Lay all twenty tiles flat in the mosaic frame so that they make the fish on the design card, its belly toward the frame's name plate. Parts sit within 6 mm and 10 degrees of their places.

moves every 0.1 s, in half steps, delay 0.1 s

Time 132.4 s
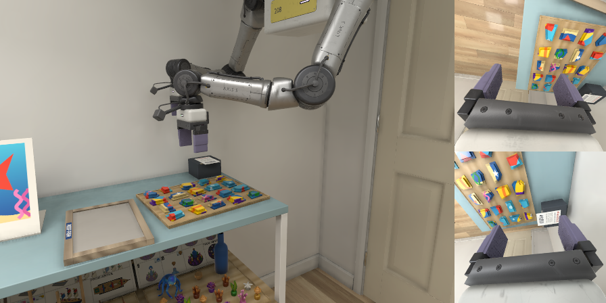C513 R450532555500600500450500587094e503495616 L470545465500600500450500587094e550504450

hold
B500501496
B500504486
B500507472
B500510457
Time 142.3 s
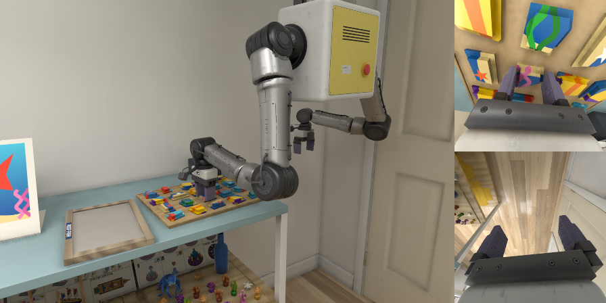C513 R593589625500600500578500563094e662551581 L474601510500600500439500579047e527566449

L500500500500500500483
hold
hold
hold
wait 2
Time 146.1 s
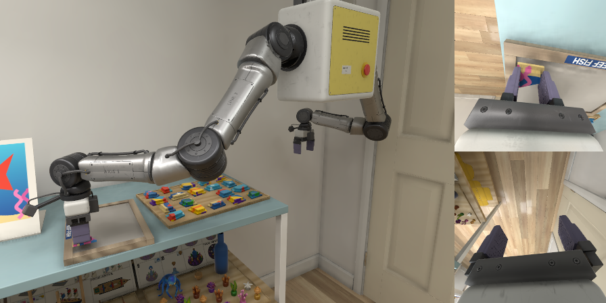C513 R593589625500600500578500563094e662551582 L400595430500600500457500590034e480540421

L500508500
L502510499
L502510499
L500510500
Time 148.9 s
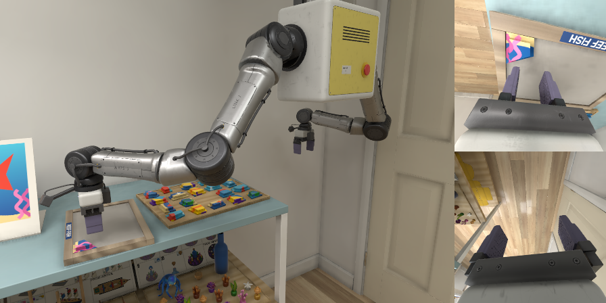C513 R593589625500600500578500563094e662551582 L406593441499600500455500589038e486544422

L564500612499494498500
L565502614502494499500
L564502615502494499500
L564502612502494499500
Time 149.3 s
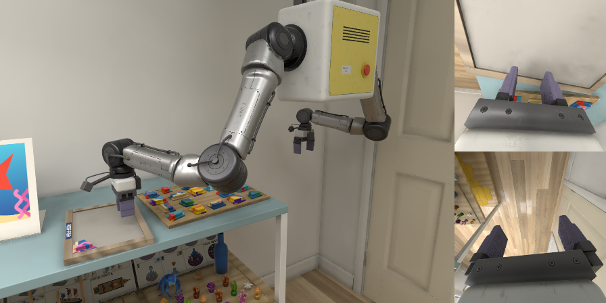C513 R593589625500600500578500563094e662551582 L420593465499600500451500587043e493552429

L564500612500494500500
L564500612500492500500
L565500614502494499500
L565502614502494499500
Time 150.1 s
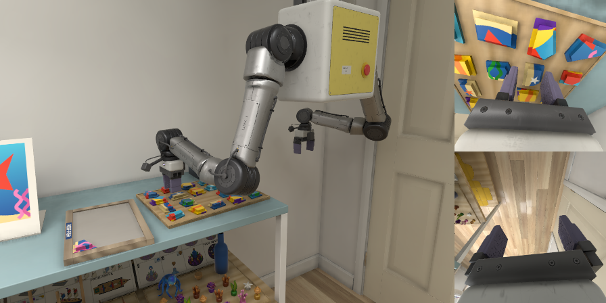C513 R593588625500600500578500563094e662551582 L446593513499600500443500582043e501565455

L506516511
L499514498
L499510498
L500506500
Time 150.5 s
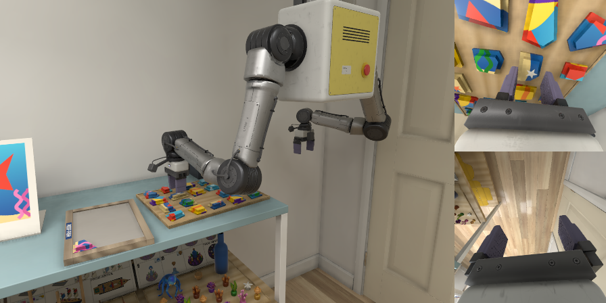C513 R593589624500600500578500563094e662551582 L448596517499600500442500581043e503566458

hold
hold
hold
L500512500e498498494
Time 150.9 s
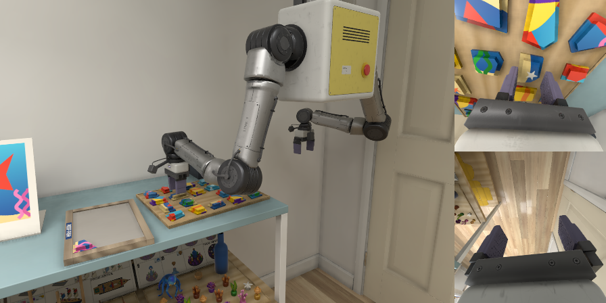C513 R593589624500600500578500563094e662551582 L448597517499600500442500581043e503566458

L500524500
L499524498
L500516500
L500508500
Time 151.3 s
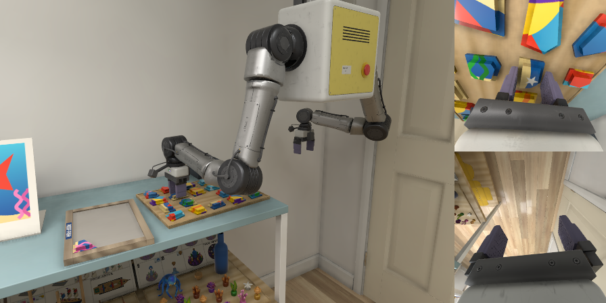C513 R593589624500600500578500563094e662551582 L448601517500600500442500581043e503566457

L500504500
hold
L501500502502500499483
hold
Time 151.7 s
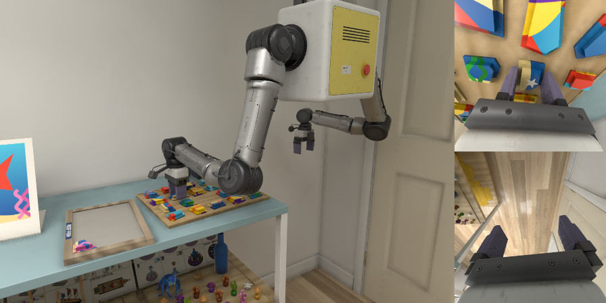C513 R593589624500600500578500563094e662551582 L448602517500600500442500581043e504566457

hold
hold
hold
hold
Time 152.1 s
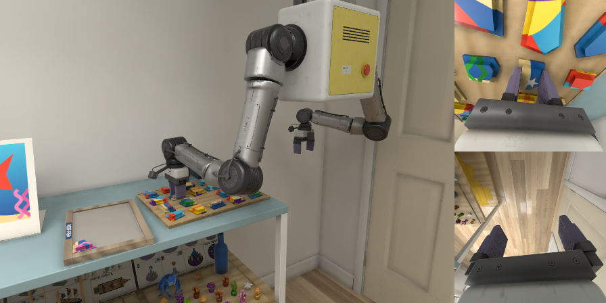C513 R593589624500600500578500563094e662551582 L448602517500600500442500581031e504566457

hold
hold
L500476500
L496454495500502500500
L479454476498516501500
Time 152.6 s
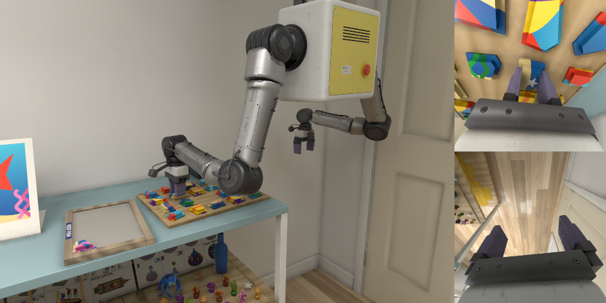C513 R593589625500600500578500563094e662551582 L448598517500600501442499581030e503566457

L464468452497532500500
L445480426499548498500
L433490410502560499500
L427496402500564500500
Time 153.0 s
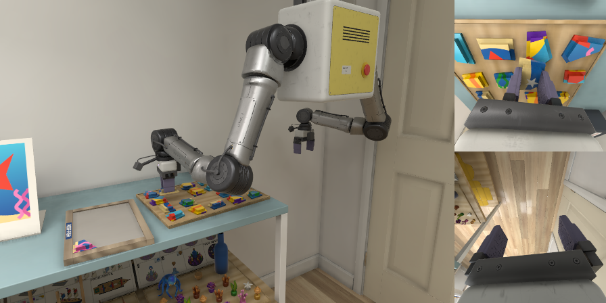C513 R593589625500600500578500563094e662551581 L439592505500600500467500594030e496561449

L427498402500564500500
L426500405500564500500
L426500405500566500500
L428498404500566500500
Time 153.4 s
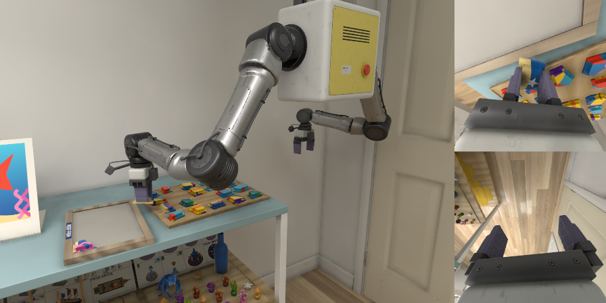C513 R593589625500600500578500563094e662551582 L426592486500600500509500600030e485549430

L428498404500566500500
L428498404501566502500
L428498404500566503500
L428500404498566501500
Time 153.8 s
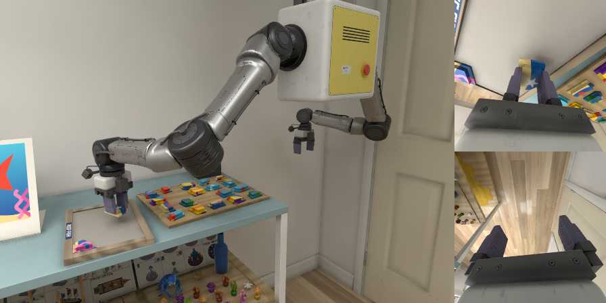C513 R593589625500600500578500563094e662551581 L409592463500600501560499580030e477535419

L430502410500562500500
L442504426500550500500
L460506447498538501500
L482512473498522501500
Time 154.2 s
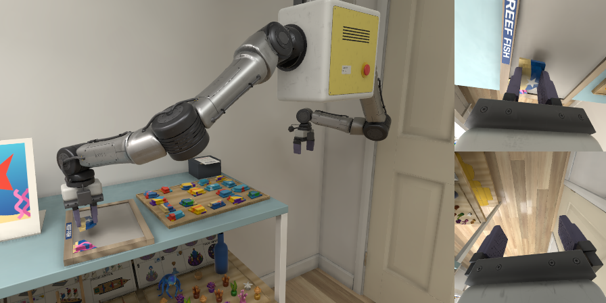C513 R593589624500600500578500563094e662551581 L395593445500600500587499549030e469525417

L494516492
L500516500
L501510502
hold
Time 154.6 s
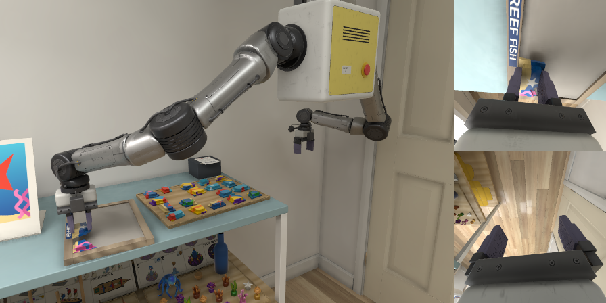C513 R593589625500600500578500563094e662551581 L394596443500600500590500544030e468525418

L500502500
hold
hold
hold
L500504500
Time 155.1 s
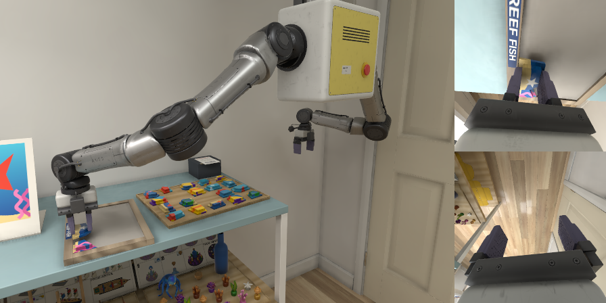C513 R593589625500600500578500563094e662551582 L394596443500600500590500544030e468526418

L500508500
L500512500
L500512500
L500510500
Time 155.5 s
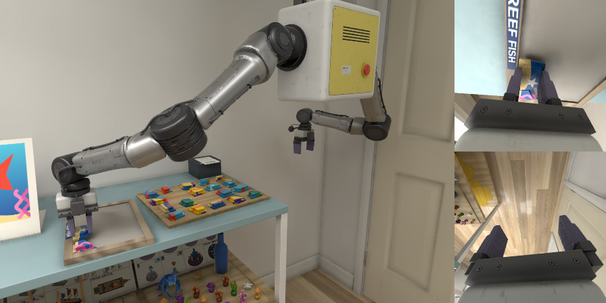C513 R593589625500600500578500563094e662551582 L394598443500600500590500544030e468526419

L500508500
L499508498
L499508496
L499506496
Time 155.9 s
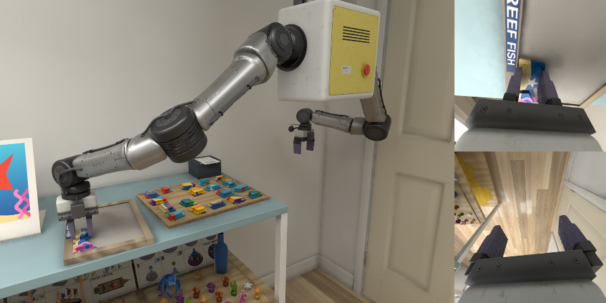C513 R593589625500600500578500563094e662551582 L393600442500600500590500544030e468527420

L499504496
hold
hold
L500500500500500500510
L500500500500500500504
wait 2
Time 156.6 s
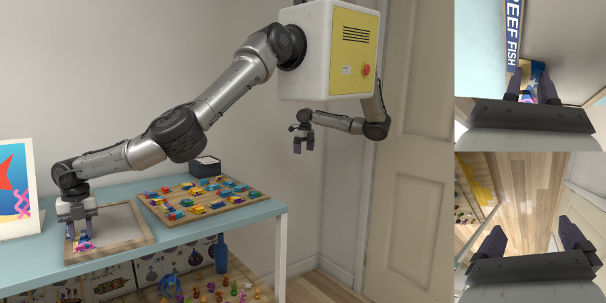C513 R593589625500600500578500563094e662551582 L394601442500600500590500544030e468528421

hold
hold
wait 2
L500476500
L501454504500498500500
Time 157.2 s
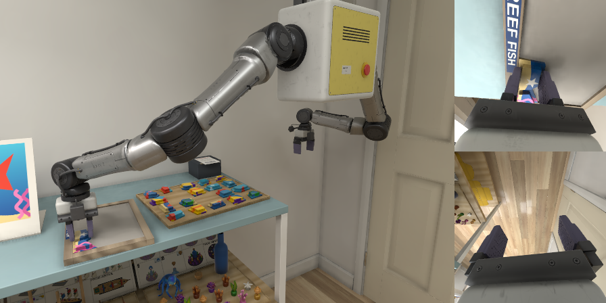C513 R593589625500600500578500563094e662551582 L393601442500600500590500544034e468528421

L510460530500494500500
L522480563500488500510
L536494595500480500500
L541498612500476500500
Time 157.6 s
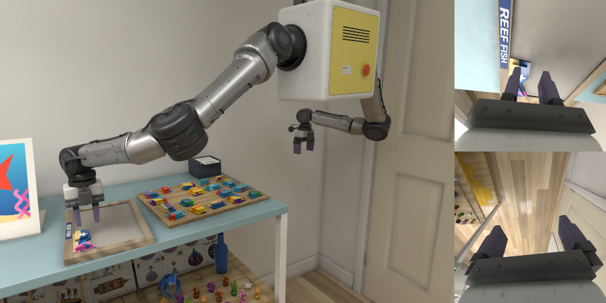C513 R593589624500600500578500563094e662551581 L397593451500600500587500550035e469526418

L543500618500476500500
L542500619500476500500
L543500620502476499500
L542500619502476499500
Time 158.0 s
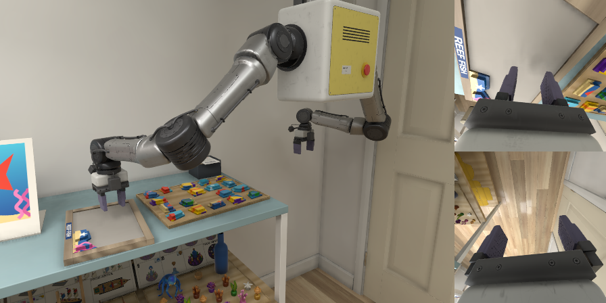C513 R593589624500600500578500563094e662551582 L404593473499600499578501563044e469533425

L543500618500476500500
L543502618500476500500
L543502620502476499500
L542502616502476499500
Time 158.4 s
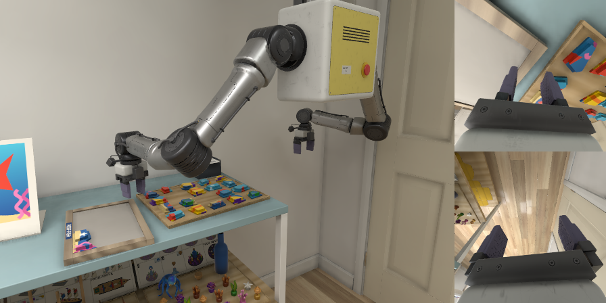C513 R593589624500600500578500563094e662551582 L415593502500600500563501578044e469542439

L535502594500480500500
L524506565500486500500
L511512532
L503516510
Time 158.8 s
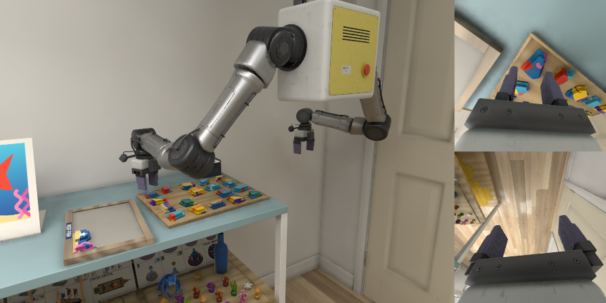C513 R593589625500600500578500563094e662551582 L421594521500600500552500585044e470549455

L500514500
L500510500
hold
hold
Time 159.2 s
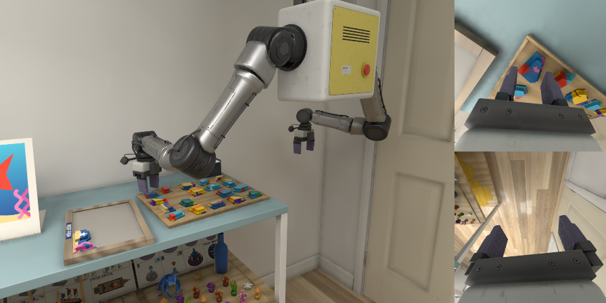C513 R593589625500600500578500563094e662551582 L421597521500600500552500585044e471550456

hold
L500514497
L500524497
R500500500 L502526499
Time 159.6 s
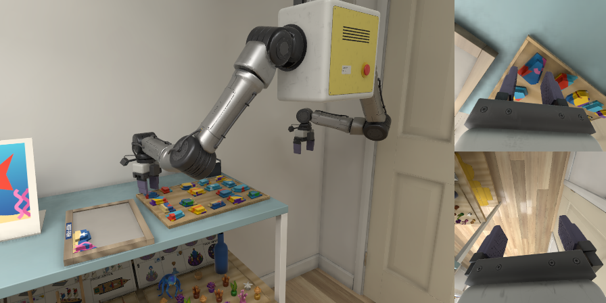C513 R593589625500600500578500563094e662551581 L421599521500600500553500585044e471550456

L500518500
hold
L500502500
L500500500500498500483
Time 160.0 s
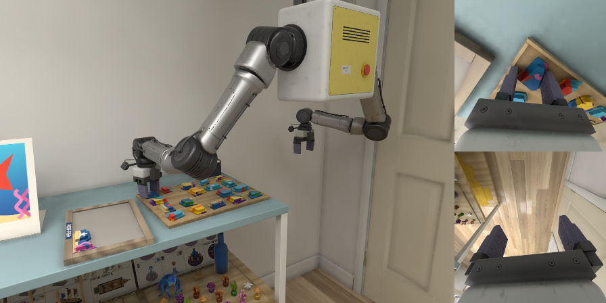C513 R593589625500600500578500563094e662551582 L421602521500600500553500585044e472551457

hold
L500500500500500500500
hold
hold
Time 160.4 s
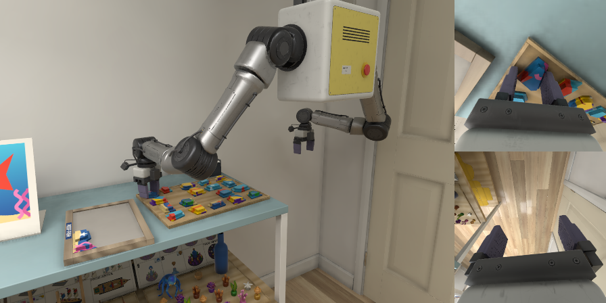C513 R593589625500600500578500563094e662551582 L421602521500600500552500585044e472551457

hold
hold
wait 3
L500476500
L499454496500496500500
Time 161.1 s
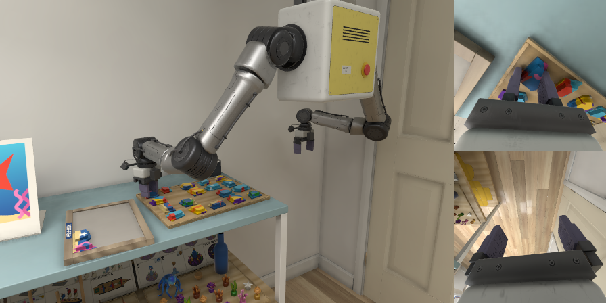C513 R593589625500600500578500563094e662551582 L421602521500600500552500585031e472551457

L494454475500474500500
L491470452500448500500e519508476
L490484427500424500500e534516469
L488492411500408500500
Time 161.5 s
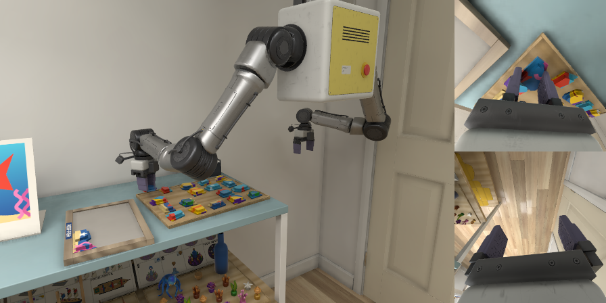C513 R593589625500600500578500563094e662551582 L420594517500600500540500592031e473551453

L484496405500402500500
L484500405500400500500
L485500406497400500500
L485502406497400500500
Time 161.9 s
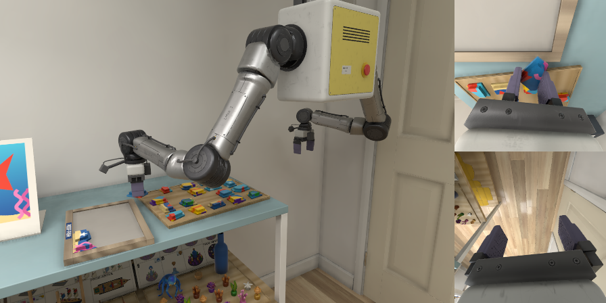C513 R593589624500600500578500563094e662551582 L417592496500600501464499593031e482555447

L484500405500402500500
L482500406500402500500
L485500406498400501500
L483500408498400501500
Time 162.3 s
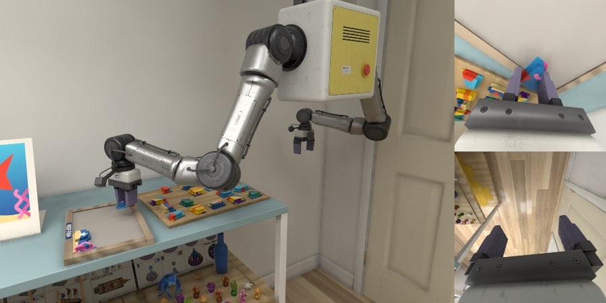C513 R593589624500600500578500563094e662551582 L414592475500600501410500544031e489558446

L483502408500400500500
L483500408499402498500
L483500408497402500500e490500513
L484502409498404501500e484496509
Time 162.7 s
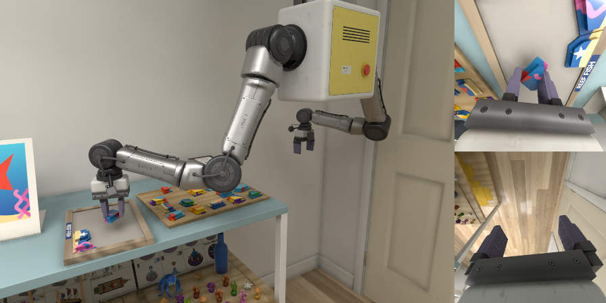C513 R593589624500600500578500563094e662551582 L411592457500600501402500480031e491560450

L486504425498420501500e483494510
L489506448498444501500
L492510476498470501500
L495514494
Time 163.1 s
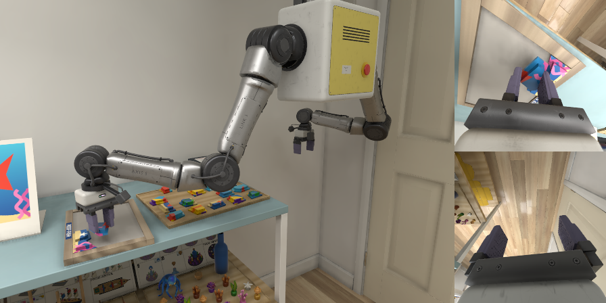C513 R593589624500600500578500563094e662551581 L409593438500600500437500423031e488559452

L498514501
L500510500
L500506500
hold
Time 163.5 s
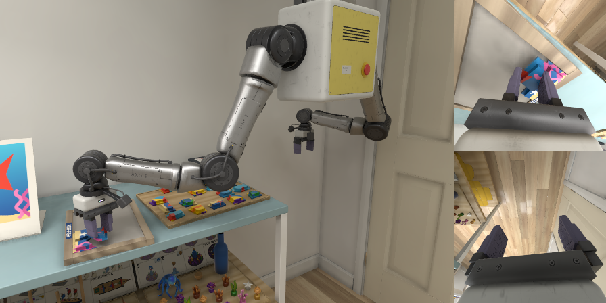C513 R593589625500600500578500563094e662551581 L408596437500600500440500420031e488559453

hold
hold
L498502501
L498506501
L498510501
